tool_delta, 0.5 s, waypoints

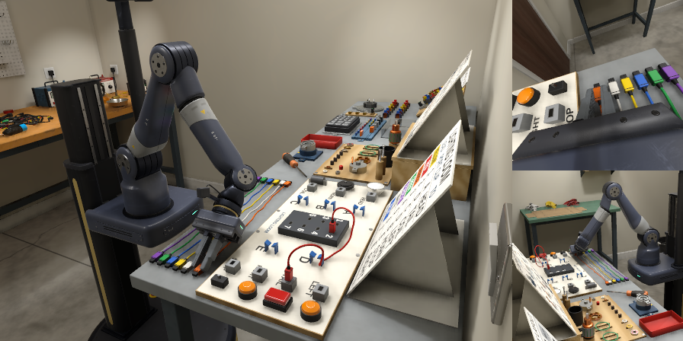R -152 494 695, -41 57 -71, -87 0 50, 14. Base. Camera 511, -2 37 93, 100 6 0

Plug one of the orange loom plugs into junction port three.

R548498463497487518487 B500500500
